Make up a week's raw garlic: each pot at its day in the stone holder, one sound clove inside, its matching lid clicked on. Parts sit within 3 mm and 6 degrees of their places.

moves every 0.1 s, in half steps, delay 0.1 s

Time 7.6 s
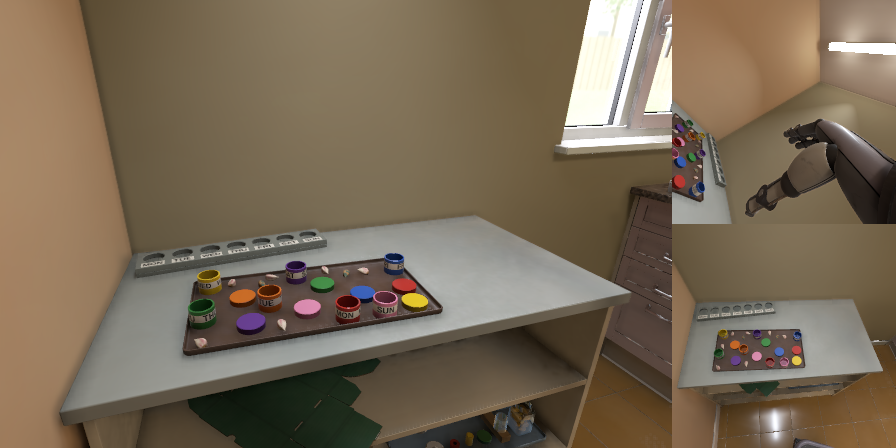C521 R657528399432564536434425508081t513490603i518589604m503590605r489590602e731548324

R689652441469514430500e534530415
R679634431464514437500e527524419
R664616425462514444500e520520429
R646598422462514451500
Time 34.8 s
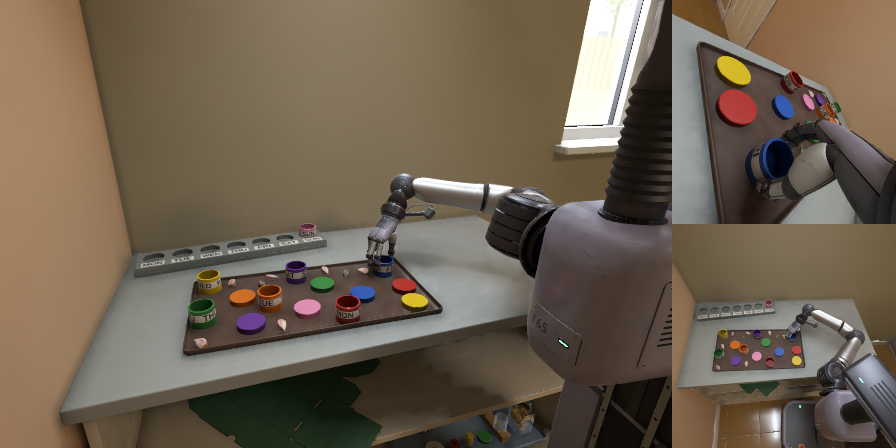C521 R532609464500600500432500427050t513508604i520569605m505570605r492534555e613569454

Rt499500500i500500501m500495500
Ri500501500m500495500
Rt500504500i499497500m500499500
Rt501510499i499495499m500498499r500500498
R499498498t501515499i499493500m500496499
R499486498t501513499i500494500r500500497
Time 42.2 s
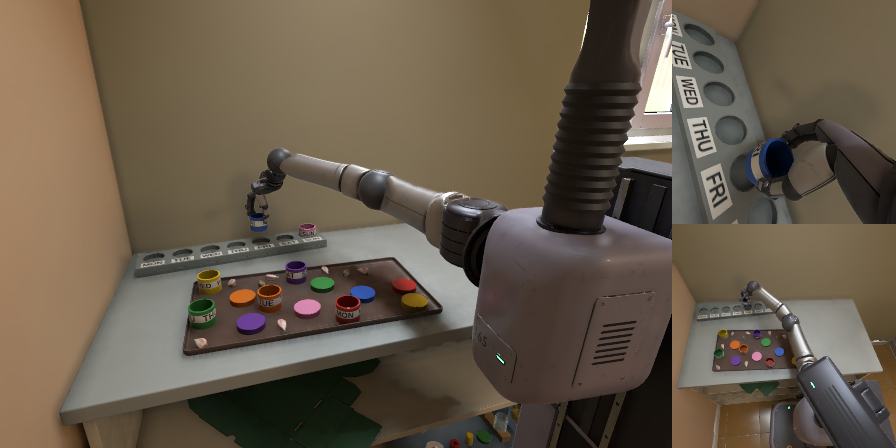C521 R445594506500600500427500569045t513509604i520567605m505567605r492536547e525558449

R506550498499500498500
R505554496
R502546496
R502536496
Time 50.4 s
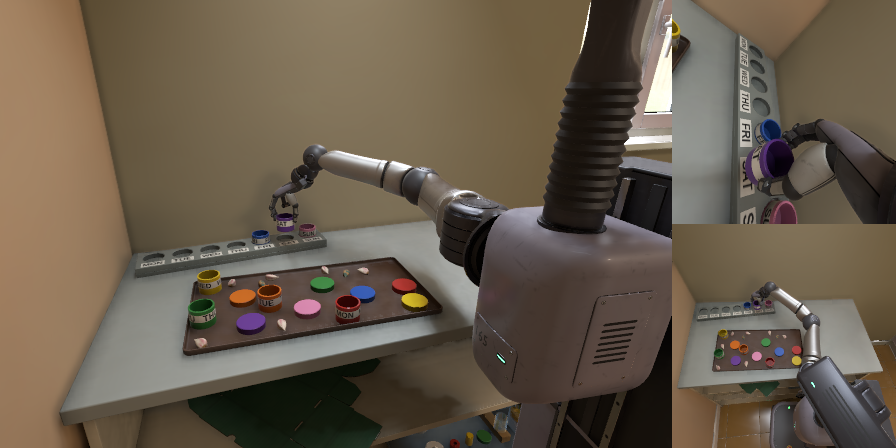C521 R465592500500600499408500540045t512510605i520567605m505567605r492534548e551558456

R486510553503486500500
R495508525
hold
hold
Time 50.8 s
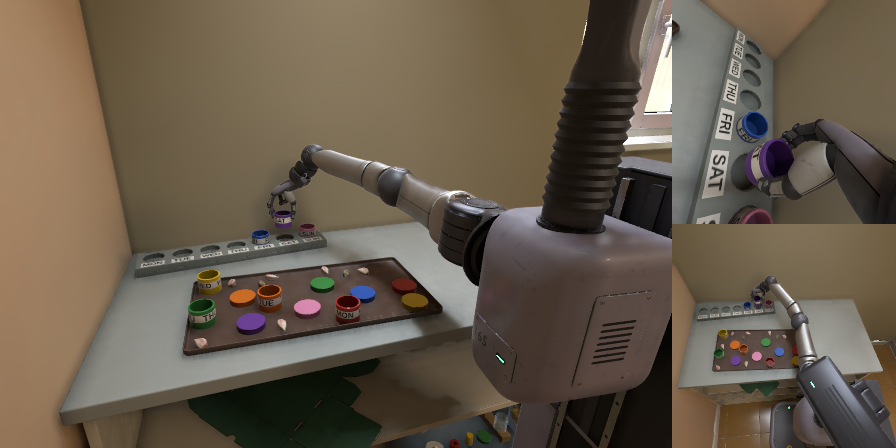C521 R462594512500600500405500531045t513509605i520567605m505567605r492535547e536557453

R502498499
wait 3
R500498497
R500500497
R502516499t500513499r500501500
R503534497498500501500
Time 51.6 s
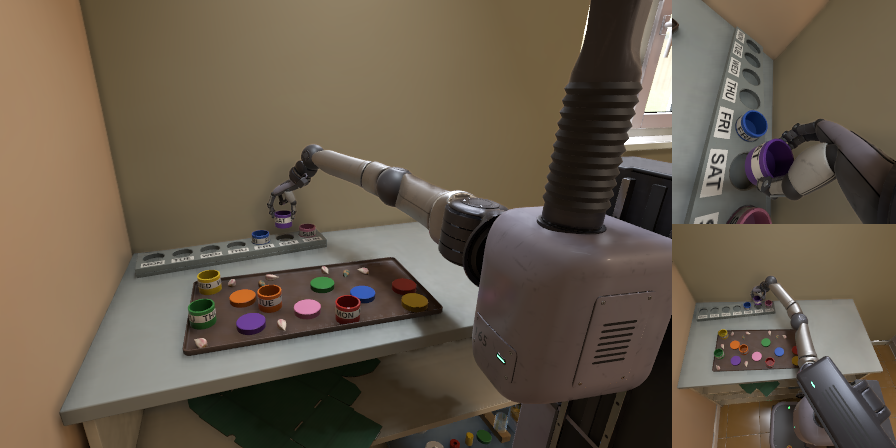C521 R462594512500600501405500531045t513509605i520567605m505567605r492535547e536557453

R503550497
R503554497
R503546497
R502536496
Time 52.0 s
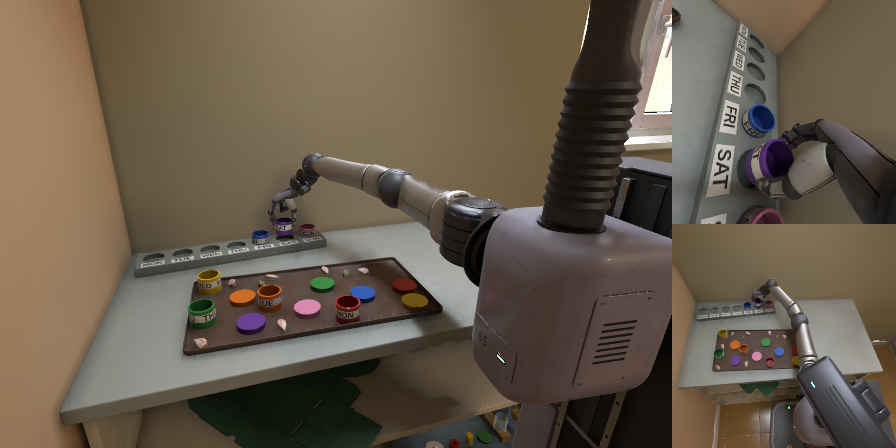C521 R463600513500600500405500531045t513510605i520567605m505567605r492536547e537558453

R502528496
R500524497
R500516497
hold
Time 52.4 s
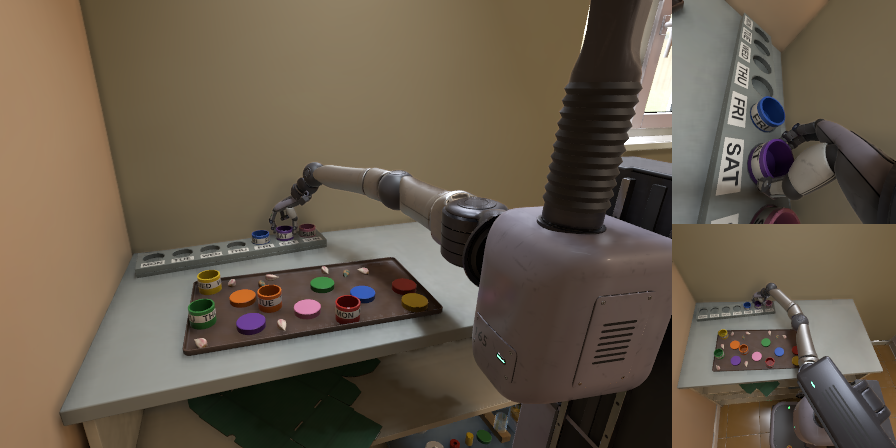C521 R463606513499600500405500531045t513510605i520567605m505567605r492536547e537559453

hold
hold
R500500497499500498500t501509499i499495500m500496499
Rt500503500i500498500m500498500
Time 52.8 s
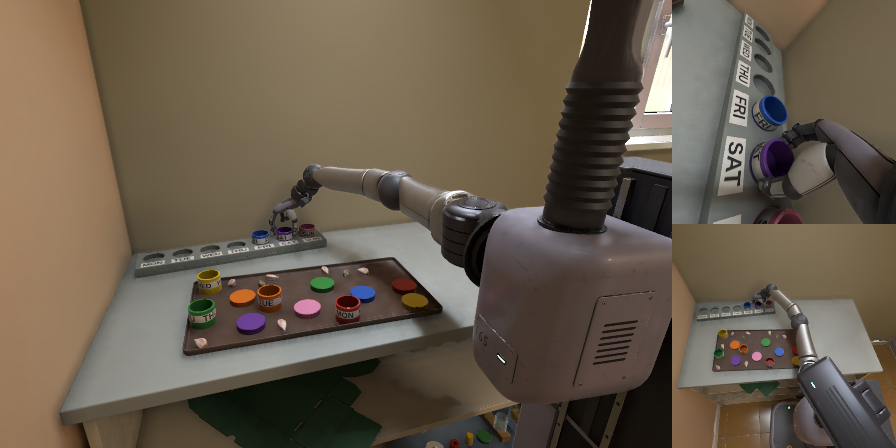C521 R463608512499600500405499531045t512510605i520567605m505567605r492536547e537559453

Rt500499500i500501500m500501500
R500496497t500498500i500502500m500502500
R500486497t500497500i500504500m500504500
R500470497t500496500i500504500m500504500
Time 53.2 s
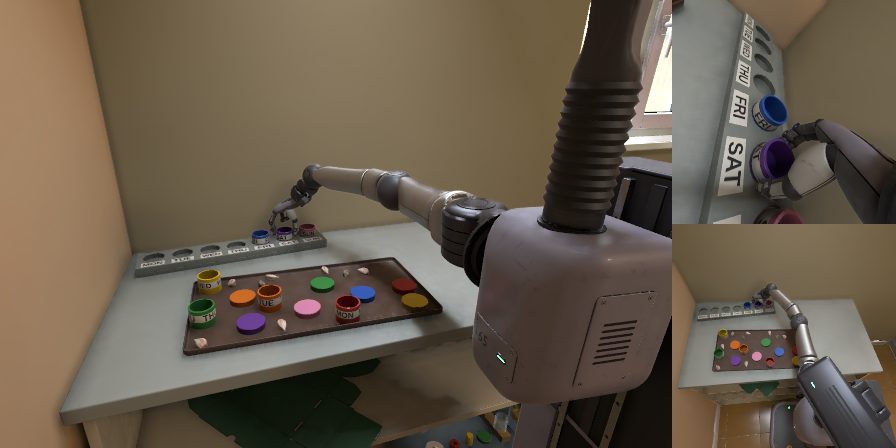C521 R463608512500600499405500531048t512508605i520569605m505568605r492536547e536560453

R502448493t500495500i500506500m500507500r500499504
R507432484500494500500m500505500
R518430459500484500500t500498500r500499504
R531438431500470500500r500499504
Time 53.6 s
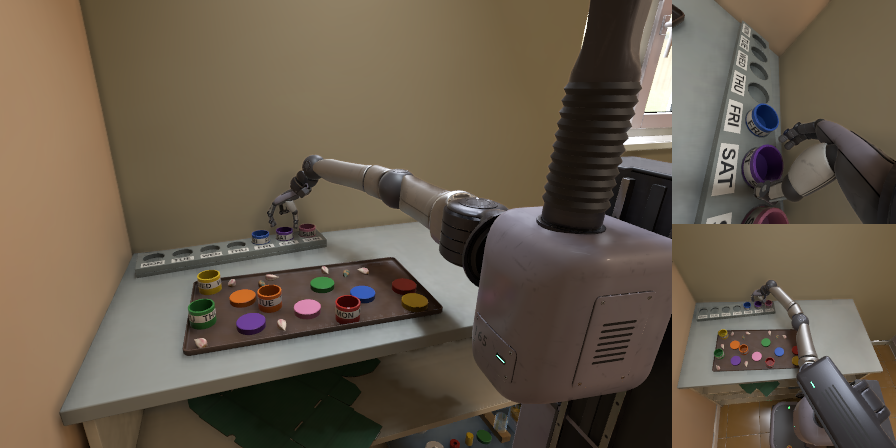C521 R463601512500600499405500530059t512503605i520575605m505575605r492535550e537558454

R542458406500462500500r500499504
R549476393500456500500
R551492386500452500500
R550498384500450500500r500500501
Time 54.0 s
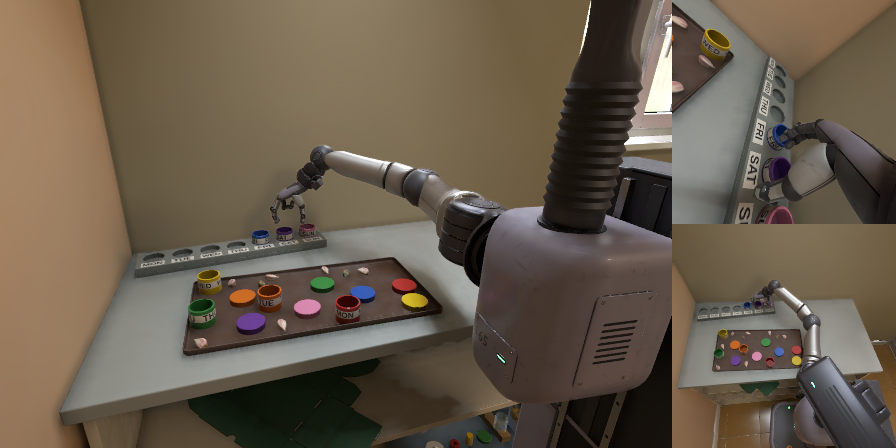C521 R470593497500600500400500509061t512503605i520576605m505576605r492534555e552559456

R549500383500450500500
R549500383499450498500e570492494
R549500383497450500500
R550500384497450500500
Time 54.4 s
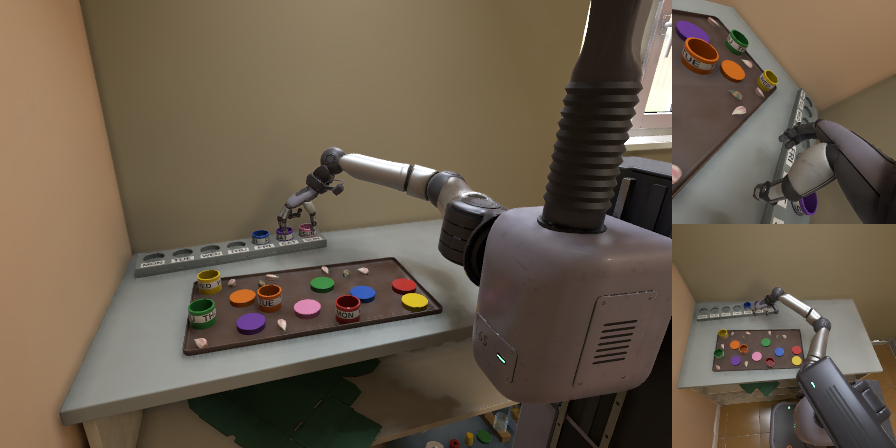C521 R478593478500600501402500481061t512503605i520576605m505576605r492534555e566560456

R550500384497450500500
R550500384499452498500
R549500383499452498500
R547500384499450498500
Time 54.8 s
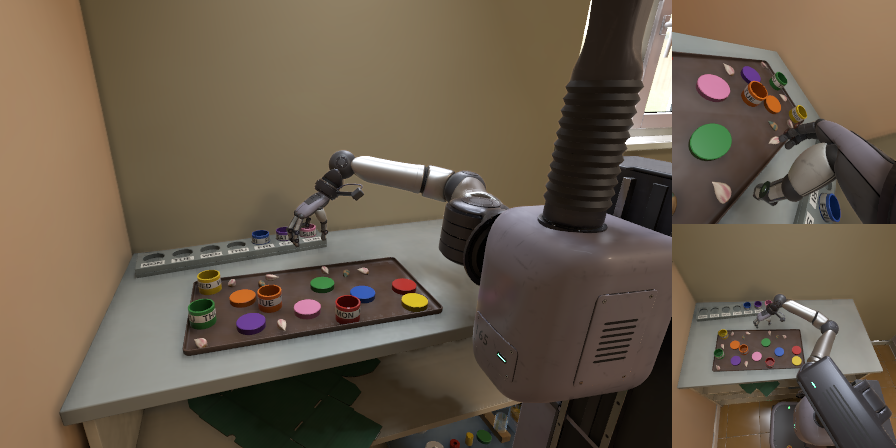C521 R486593460500600501411500455061t512503605i520576605m505576605r492534555e575560454

R547500384497450500500
R548500385497450500500
R548500385497452500500
R548500385499452498500
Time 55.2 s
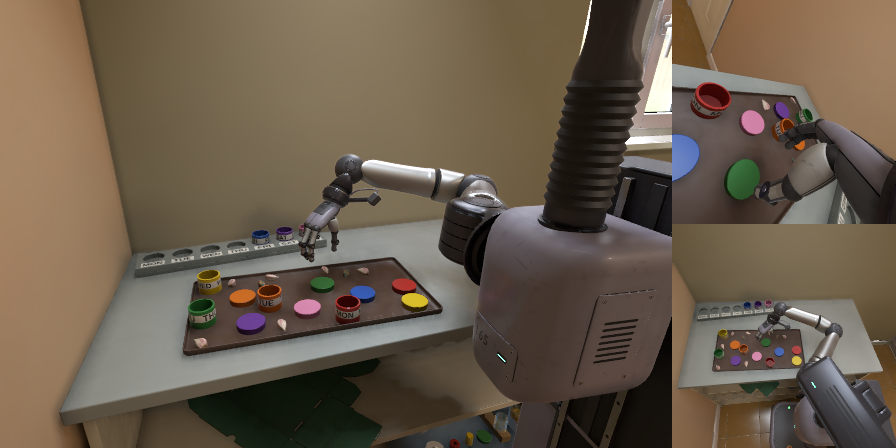C521 R494593441500600500427500432061t512503605i520576605m505576605r492534555e581561452

R548502385499452498500
R548506388499452498500
R543518400499456498500
R535530417500464500500
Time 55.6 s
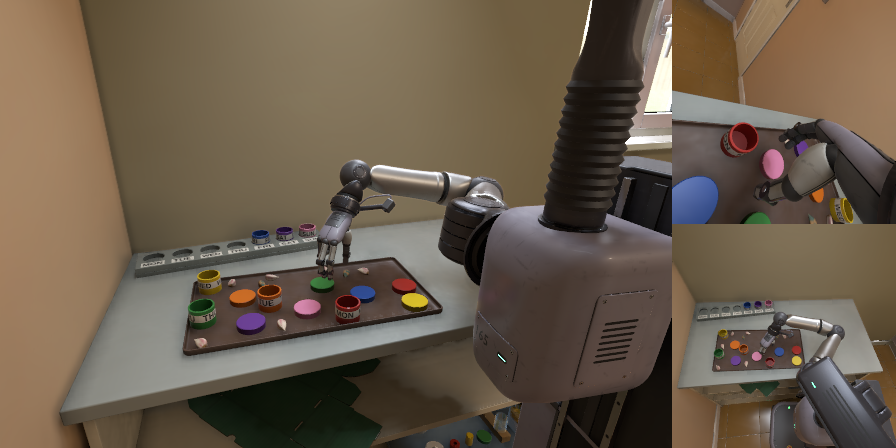C521 R501593425500600500445500416061t512503605i520576605m505576605r492534555e584562450

R523538443500476500500
R512536467
R504526486
hold
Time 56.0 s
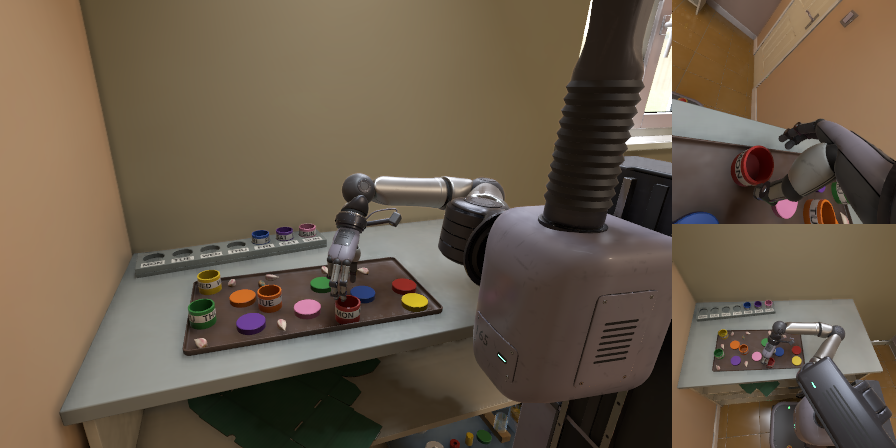C521 R506599414500600500460500408061t512503605i520576605m505576605r492534555e585563450

hold
hold
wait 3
R500518497500498500500
R500536497
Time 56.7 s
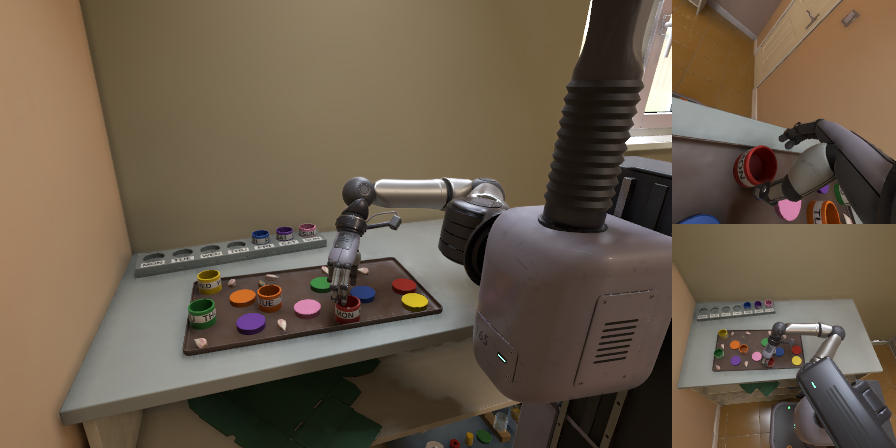C521 R506601414500600500460500408061t512503605i520576605m505576605r492534555e585563450

R500546497
R499544498
R499530498
hold
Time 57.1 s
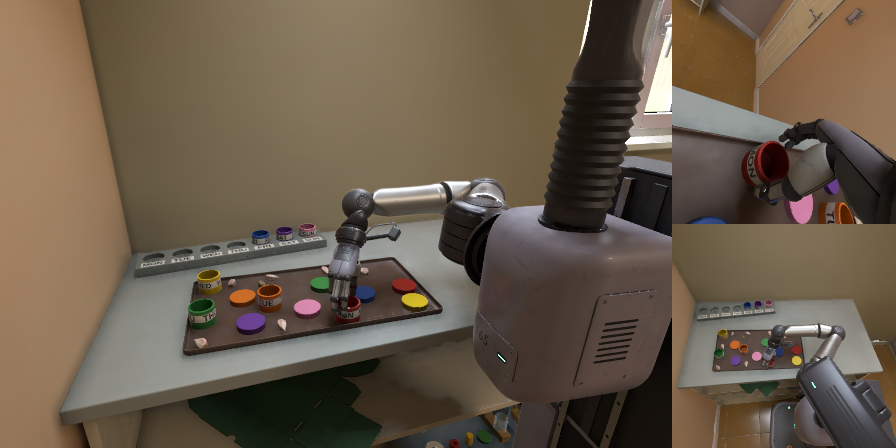C521 R507608414500600500461500408061t512503605i520576605m505576605r492534555e585563450

hold
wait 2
Rt501504500i499495500m500495500
R499500496
Rt500504500i500495500m500495500
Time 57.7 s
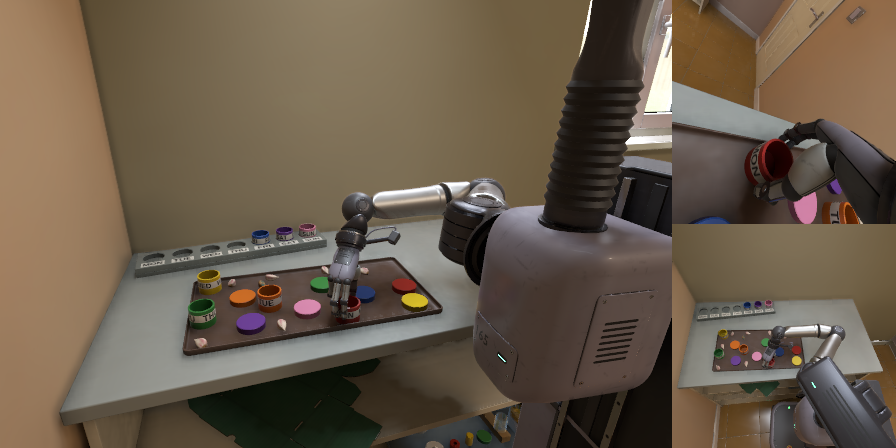C521 R506609414500600500461500408057t512504605i520573605m505573605r492534555e585563450

Rt500504500i500495500m500495500
R499500498t500504500i500495500m500495500
Rt500504500i500495500m500495500
Rt500499500i500500499m500495500
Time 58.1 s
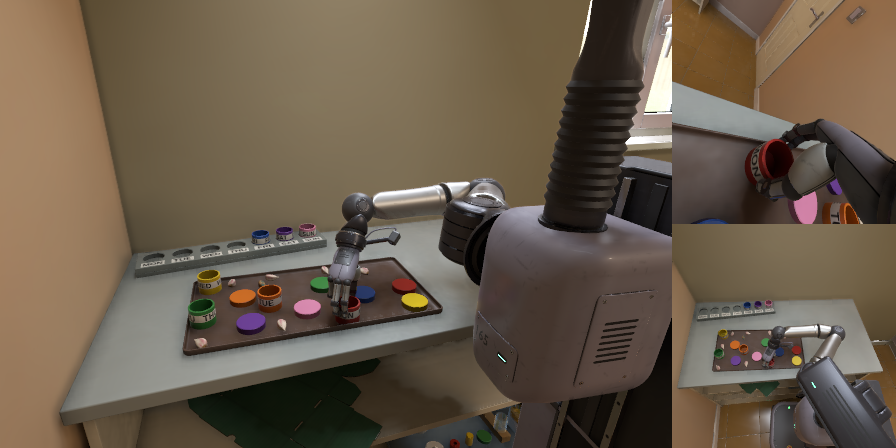C521 R506609413500600500461500408048t513508605i520568605m505568605r492534555e585563450

Rt500502500i500499500m500499500
Rt500508500i500497500m500498499r500500499
R499496498t501513499i500495500m500496499r500500497
R499486498t501513499
R499470498i499493500m500494499
R497446500500502500500t501512499m500493499r500500498
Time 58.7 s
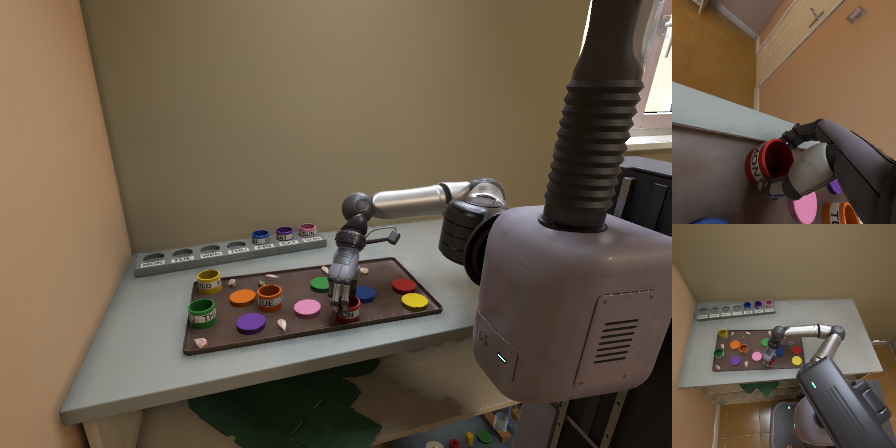C521 R506609414500600500461500408046t513509605i520567605m505567605r492534553e585563450

R494426505500504500500i499493499r500500498
R479416525500516500500r500500498
R461420547500528500500
R445442566500540500500r500500498
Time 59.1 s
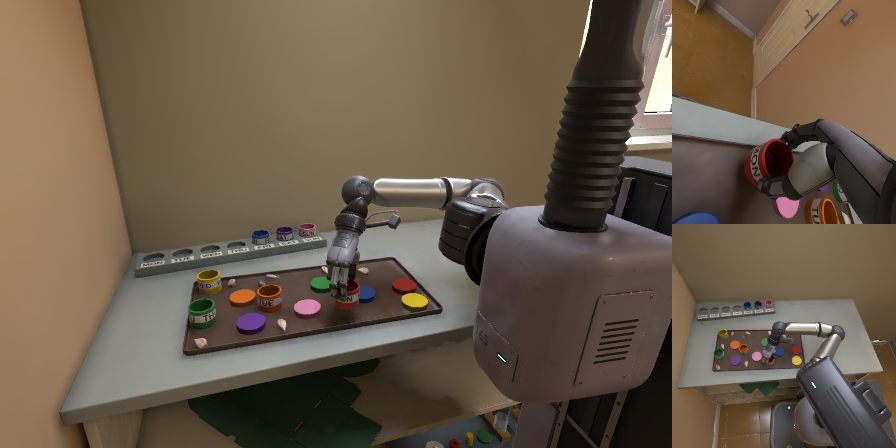C521 R505598415500600500458500409045t513509605i520567605m505566606r492534551e584563450

R436466576500548500500
R432486581500550500500
R431494583500552500500t500512499r500501498
R431498583500550500500
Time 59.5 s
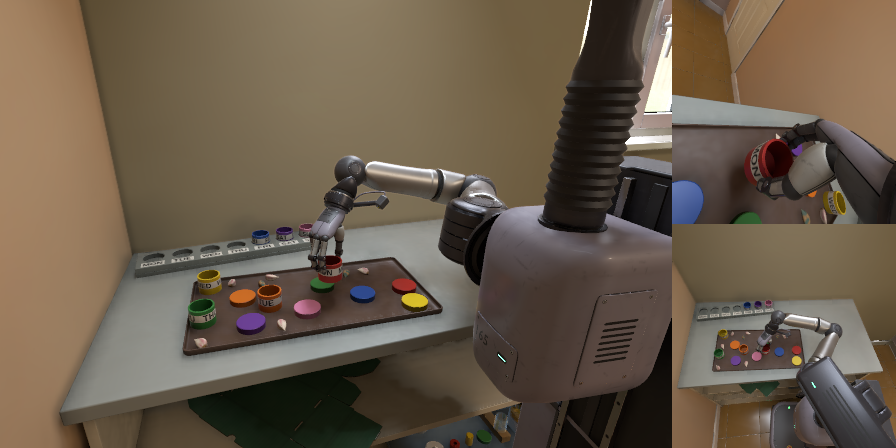C521 R496591427500600500437500422045t513509605i520567605m505566606r492534549e580561452

R432500584501550502500
R432500584501550502500
R433500583503552500500
R432500581503552500500
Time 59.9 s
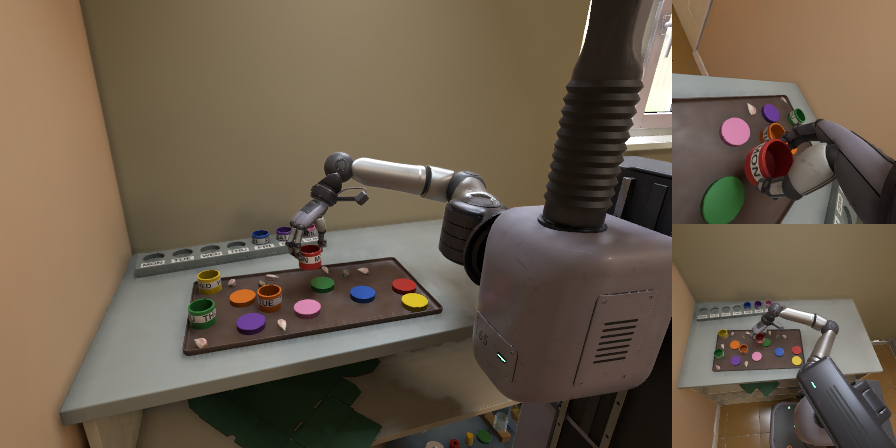C521 R484591441500600499418500443045t513509605i520567605m505566606r492535547e575559454

R432500581503552500500
R431498583501550502500
R431498583501550502500
R431498583500550500500
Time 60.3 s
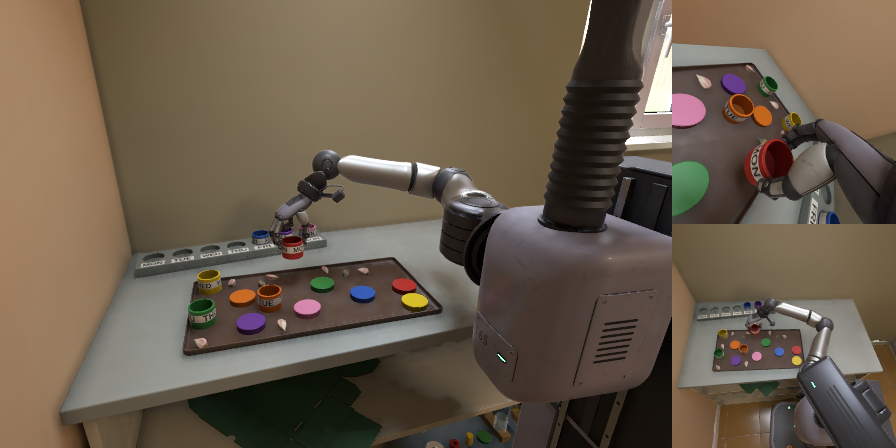C521 R473591455500600500405500470045t513509605i520567605m505566606r492535547e567558455

R432500581500552500500
R432500581501552502500
R433498583503552500500
R432498584503550500500
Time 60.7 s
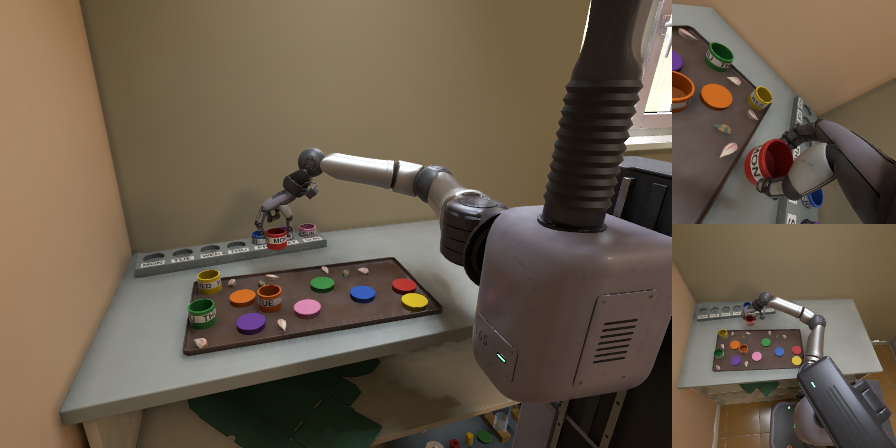C521 R462591469500600499400500498045t513509605i520567605m505566606r492535547e557557456

R432498584503550500500
R431498583501550502500
R432498581501550502500
R437498575501548502500
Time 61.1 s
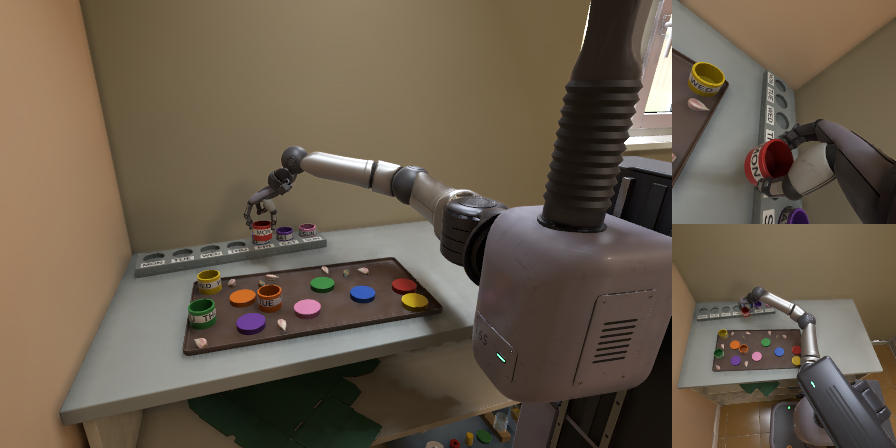C521 R451591483500600499404500527045t513509605i520567605m505566606r492535547e543557455

R445498566503542500500
R458498550503532500500
R471496534503522500500
R484496518502512499500
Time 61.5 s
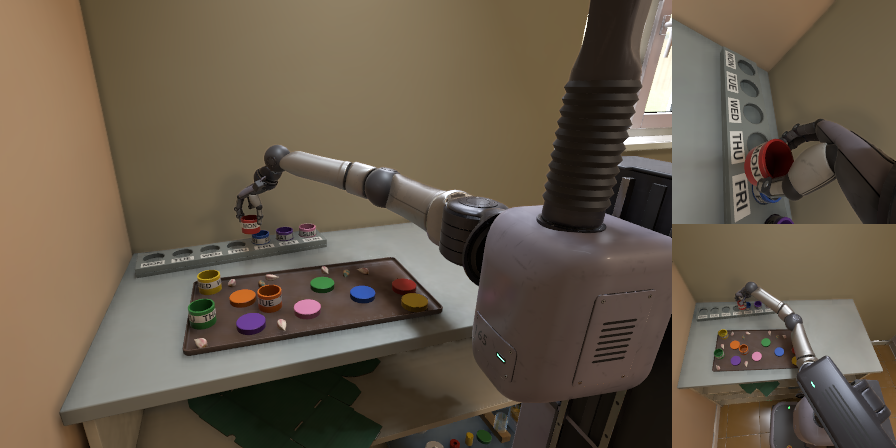C521 R441591495500600499413500550045t513509605i520567605m505566606r492535547e528557450

hold
hold
hold
R503498497
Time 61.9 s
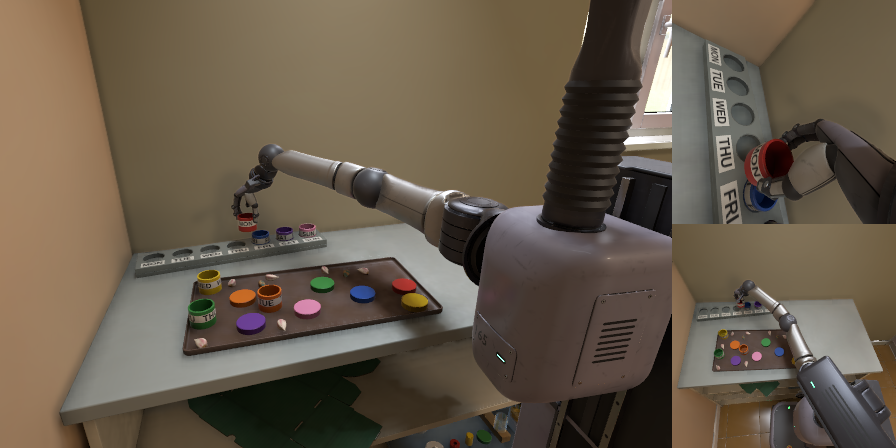C521 R439591498500600500416500554045t513509605i520567605m505566606r492535547e522556447

R503498497501500502500
hold
hold
hold
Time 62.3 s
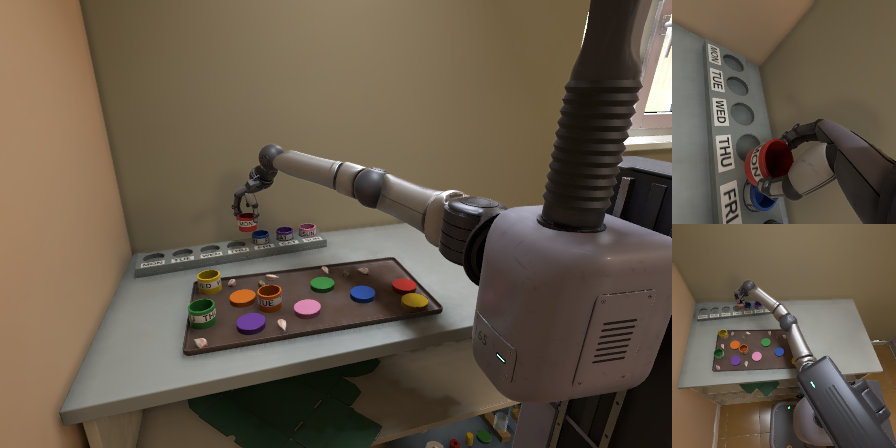C521 R439591498500600500416500554045t513509605i520567605m505566606r492535547e523556448

B503500500
B512501500
B525503500
B538505500
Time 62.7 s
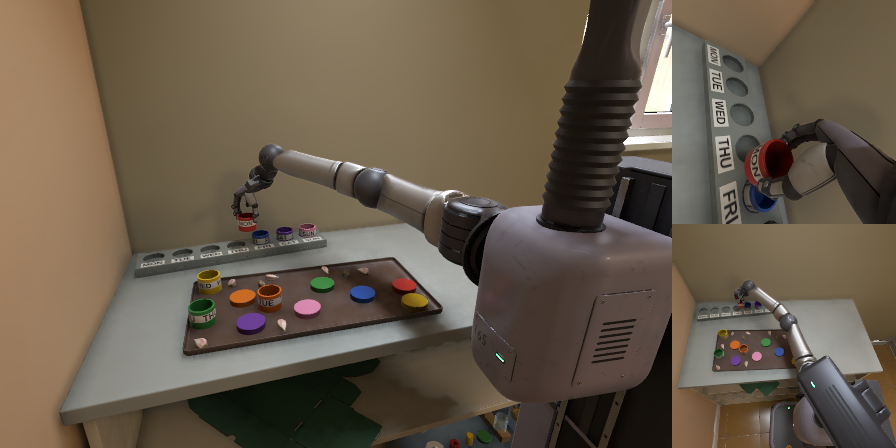C521 R438591497499600500416499554045t513509605i520567605m505566606r492535547e522556447

B549506500
B558507499
B564508499
B567508499
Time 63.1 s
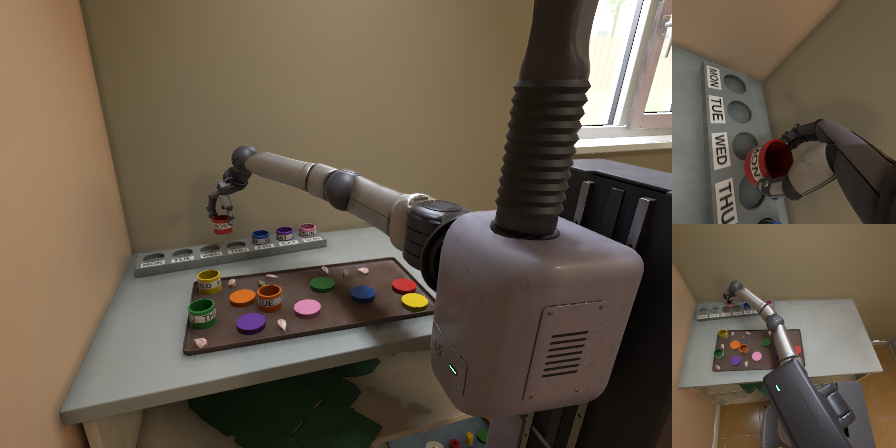C521 R423591493499600500416499554045t513509605i520567605m505566606r492535547e503556442

B566508500
B562508500
B556507500
B547506500
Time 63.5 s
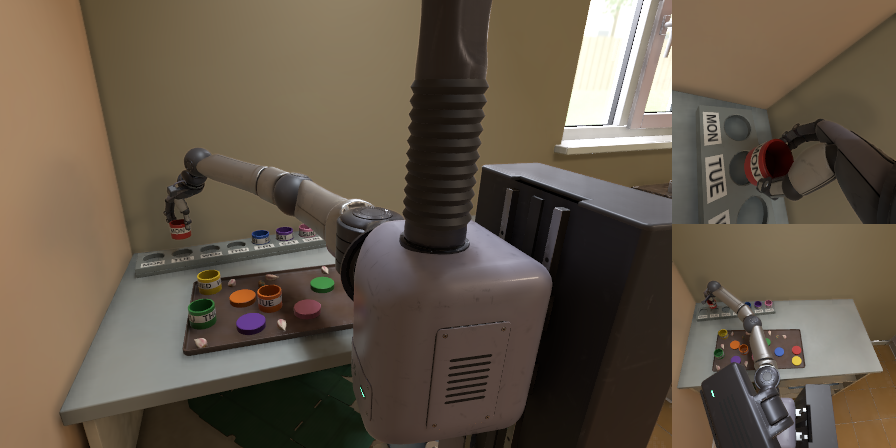C521 R393591484500600500416500554045t513509605i520567605m505566606r492535547e478556434

B536504500
B523503500
hold
hold
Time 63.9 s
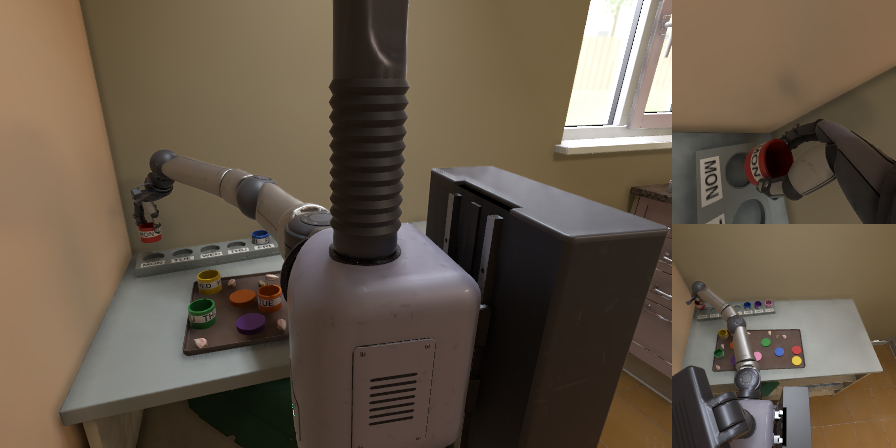C521 R378591479500600500416500554045t513509605i520567605m505566606r492535547e463556429

hold
R505502496 B501500500
R498512494
R499514493
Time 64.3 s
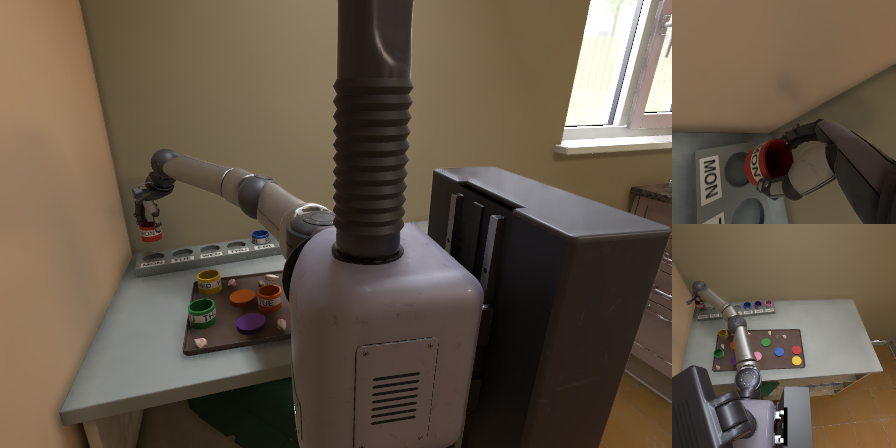C521 R379591479499600500416499555045t513509605i520567605m505566606r492535547e462556429

R505514496
R509506498500502500500
hold
R500500497
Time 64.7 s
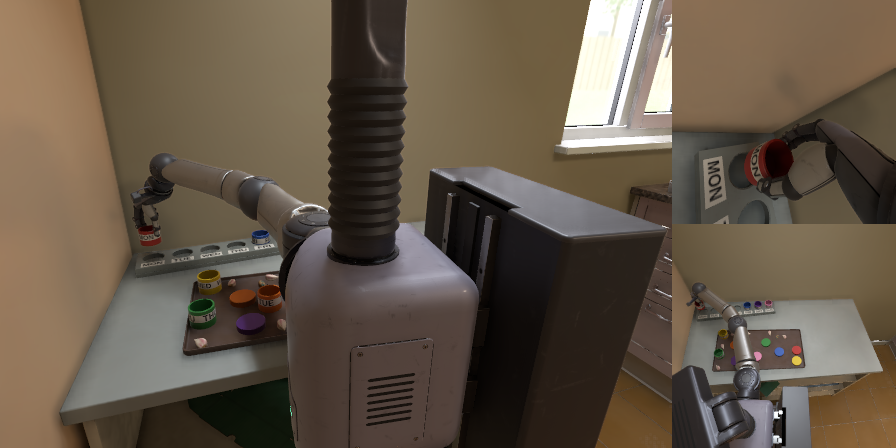C521 R378593479500600500416500555045t513509605i520567605m505566606r492535547e463557430

hold
hold
hold
hold
hold
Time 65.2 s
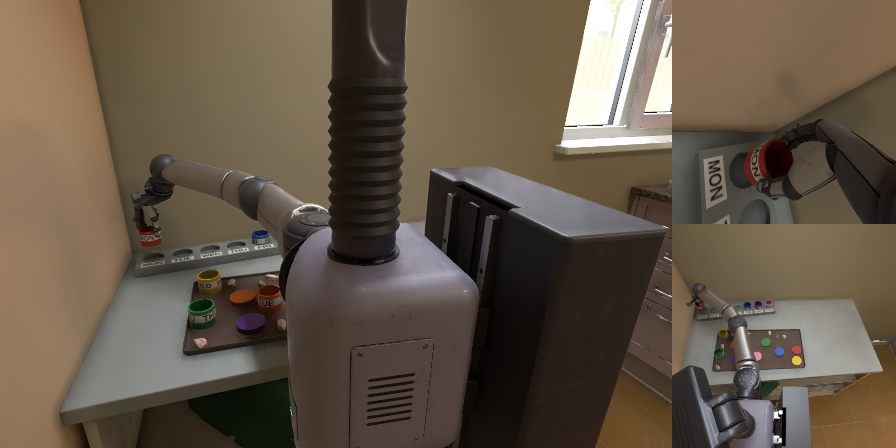C521 R378594479500600500417500555045t513509605i520567605m505566606r492535547e463557430

hold
R502496496
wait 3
R500516497
R500536497
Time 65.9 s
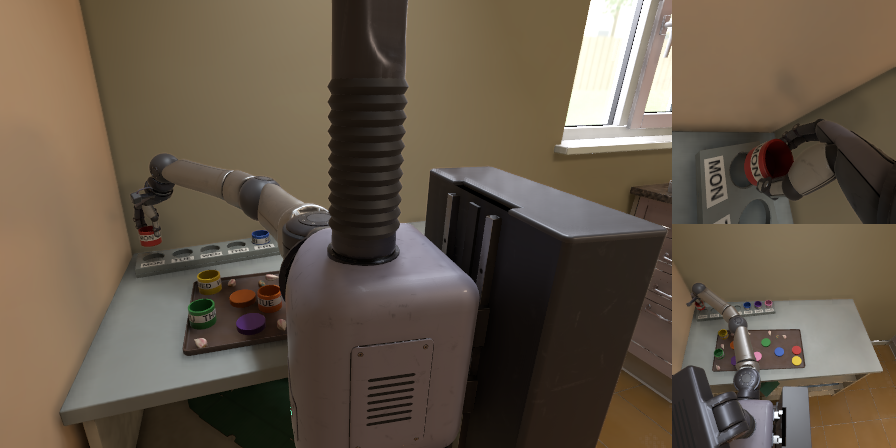C521 R378593479500600500417500555045t513509605i520567605m505566606r492535547e464557430

R500552497
R503556497
R503548497
R503538497
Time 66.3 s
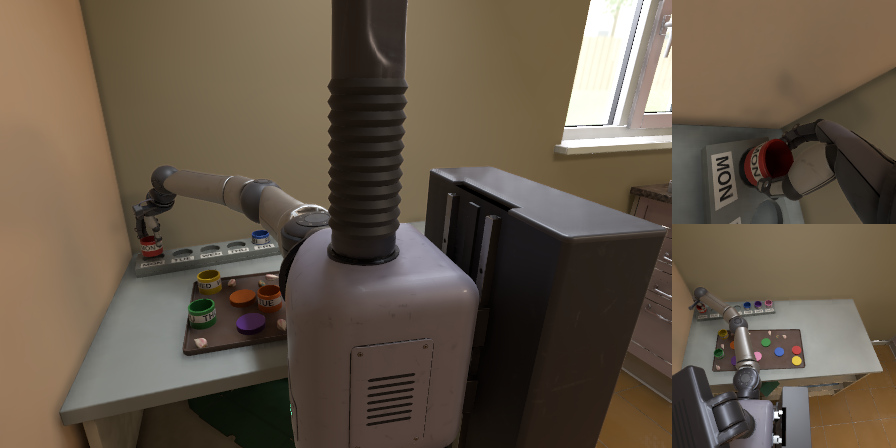C521 R378602478500600500417500555045t513509605i520567605m505566606r492535547e464559430

R500528497
R500524497499500498500
R502522496
hold
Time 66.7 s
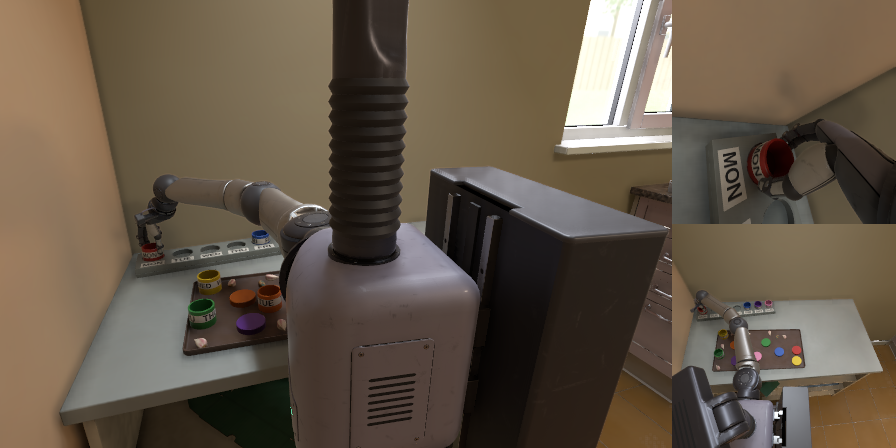C521 R378607478500600500417500555045t512510605i520568605m505567606r492535547e464560430

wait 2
Rt501508500i499494500m500494499r500501500
R503496497t500503500i500498500m500498500
Rt500499500i500501500m500501500r500499500
Rt500498500i500502500m500502500r500499500
R503484497t500497500i500503500m500503500
R502470496t500496500i500504500m500504500
